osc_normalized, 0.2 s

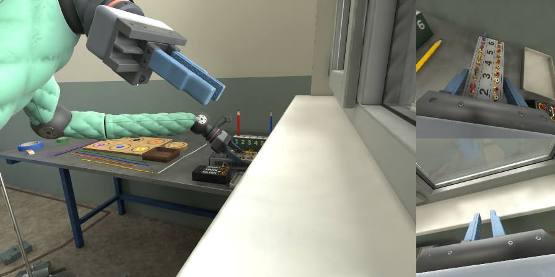R 535 136 347, 82 -9 -56, -11 -99 0, 21. L 469 764 37, 77 3 -64, 3 -100 0, 75. Camera 614 -126 367, -28 92 -27, 96 28 -4

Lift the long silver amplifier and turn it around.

[0.001, 0.003, -0.001, 0.000, 0.000, 0.000, 0.61, -0.001, 0.001, 0.011, 0.000, 0.000, 0.000, -0.18]
